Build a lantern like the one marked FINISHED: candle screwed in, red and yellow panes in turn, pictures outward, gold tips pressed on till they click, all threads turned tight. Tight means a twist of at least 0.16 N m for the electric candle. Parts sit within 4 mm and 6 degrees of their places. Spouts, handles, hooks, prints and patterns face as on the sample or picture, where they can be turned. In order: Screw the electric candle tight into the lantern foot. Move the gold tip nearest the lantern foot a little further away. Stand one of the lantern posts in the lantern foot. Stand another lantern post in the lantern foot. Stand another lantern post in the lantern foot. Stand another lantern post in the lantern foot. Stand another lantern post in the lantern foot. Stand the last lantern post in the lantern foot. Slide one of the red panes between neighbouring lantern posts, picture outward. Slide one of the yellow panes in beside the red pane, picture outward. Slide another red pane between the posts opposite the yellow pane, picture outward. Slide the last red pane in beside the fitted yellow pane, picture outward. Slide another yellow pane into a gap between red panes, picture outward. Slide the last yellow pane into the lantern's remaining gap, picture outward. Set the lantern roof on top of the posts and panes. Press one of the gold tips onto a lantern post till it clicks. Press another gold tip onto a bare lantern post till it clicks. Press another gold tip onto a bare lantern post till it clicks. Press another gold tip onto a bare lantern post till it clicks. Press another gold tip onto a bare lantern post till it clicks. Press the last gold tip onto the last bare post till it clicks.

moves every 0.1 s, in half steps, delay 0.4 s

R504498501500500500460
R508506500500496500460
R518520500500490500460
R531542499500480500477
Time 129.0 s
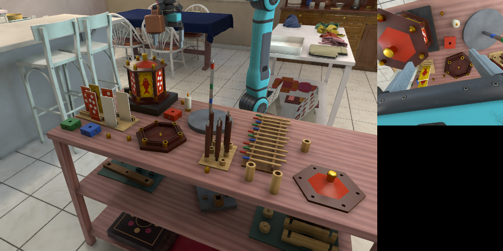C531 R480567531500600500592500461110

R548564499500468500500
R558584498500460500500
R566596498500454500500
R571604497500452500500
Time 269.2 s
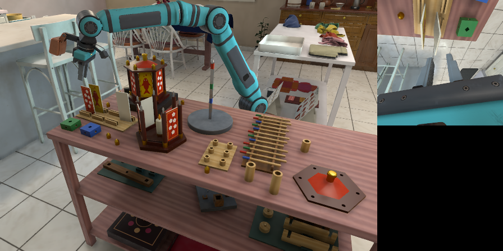C531 R387597517467594504488500401026

R503534505504536507500
R503556505503524505500
R501572502501512502500
R501576502
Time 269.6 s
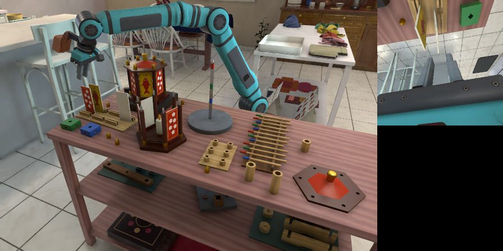C531 R387596518465592514462500408026

R502570500
R504560501
R504536501
R504518501
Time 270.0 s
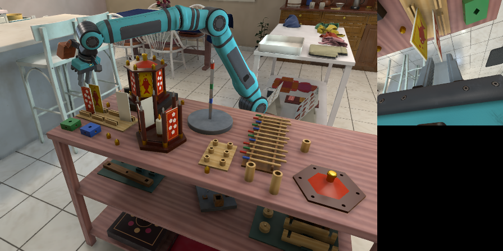C531 R387606518465591521449500414026

hold
hold
R502496500
hold
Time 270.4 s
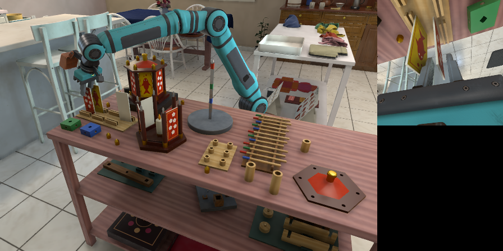C531 R387615518465591521449500414026

hold
R502498500494500490500
R502500500488500483500
R501500502482500473500
R501500502479500468500
R501498502480500464500
R502500500478498464500
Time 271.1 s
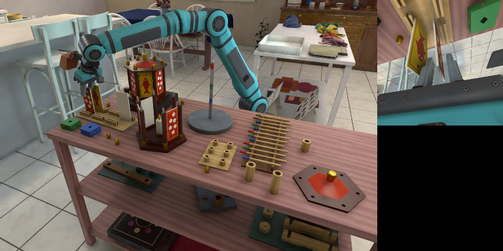C531 R387616518466592520449500414026

R502500500481498467500
R502498500484500471500
R502496500490500481500
R502496500494500490500
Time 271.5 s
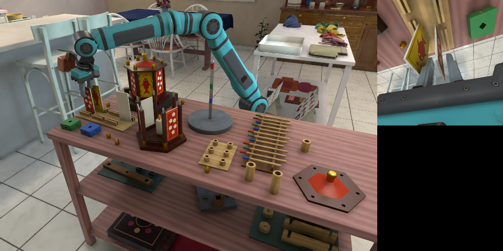C531 R387617518482598510449500414026

hold
R504496501
hold
R502498500500500500474
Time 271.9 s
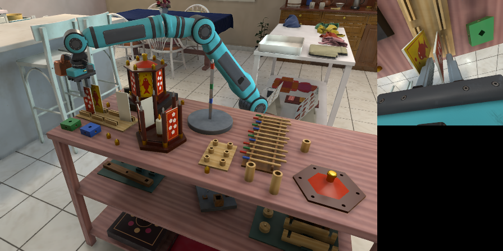C531 R387617518499600501450500414026

hold
hold
hold
R504492501
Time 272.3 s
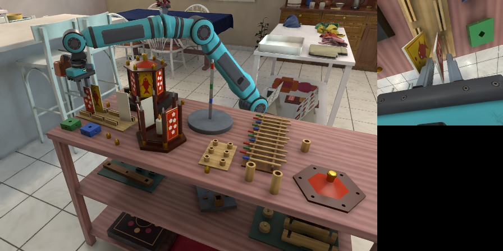C531 R387617518500600500450500413026

R504474501
R504450501
R502416500
R501388502
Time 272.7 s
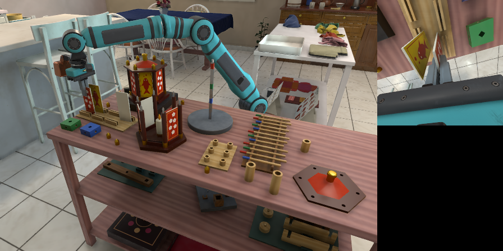C531 R387617518500600500450500413003

R503368503
R508360502500496500500
R518372502500486500500
R530388503500474500500
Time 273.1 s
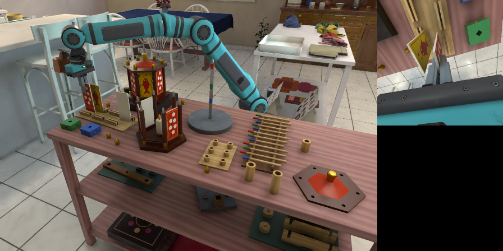C531 R387611518500600500450500413003

R542416506500462500500
R550438506500456500500
R552458506500452500500
R554470505500452500500
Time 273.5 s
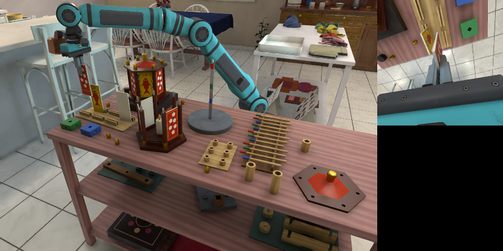C531 R388590518500600500452500412003

R554476505500450500500
R554478505500450500500
R554478505500450500500
R552478505500452500500
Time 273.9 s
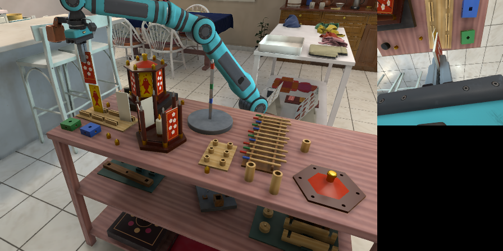C531 R395578519500600500473500404003

R553478503500452500500
R553478503498450500500
R553478501498450500500
R553478501500450500500
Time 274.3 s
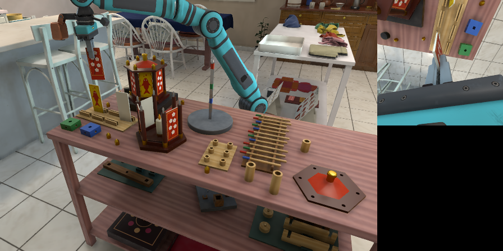C531 R403575520500600500502500400003

R551478500500450500500
R551478500500450500500
R552478498500452500500
R552478496500452500500
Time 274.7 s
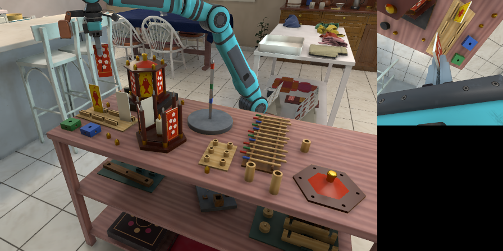C531 R411572520500600500530500405003

R551478494500452500500
R551478494500450500500
R551478494498450500500
R551480494500450500500
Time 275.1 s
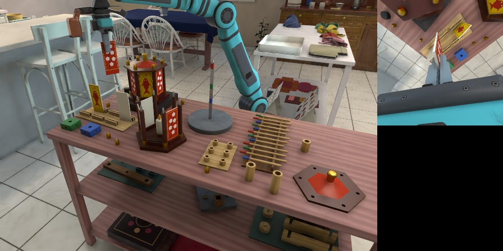C531 R419569520500600500556500417003

R549480493500450500500
R547486491500450500500
R548490489500450500500
R548492487498452500500
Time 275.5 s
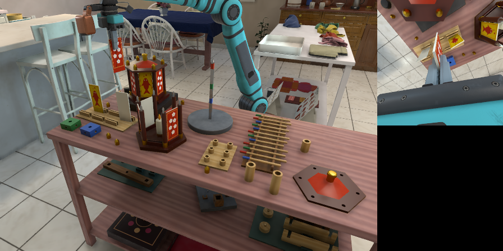C531 R427566519500600500577500436003

R549498485500452500500
R547498485500452500500
R547504483500450500500
R547508483500450500500
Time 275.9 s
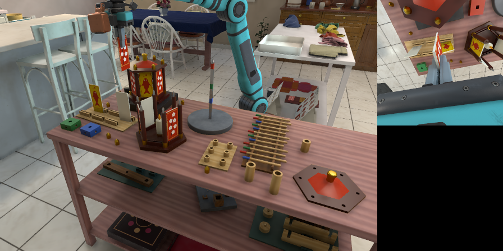C531 R435564517500600500592500460003

R547514483500450500500
R545522482500450500500
R546532478500450500500
R546536478500450498500
